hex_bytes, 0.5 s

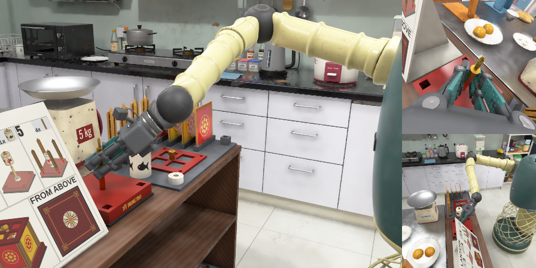R -238 373 882, -78 61 -15, -19 0 98, 12. Base. Camera 468, 0 31 95, 100 -1 0

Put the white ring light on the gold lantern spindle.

7CE7FB829800800800A3D800800800
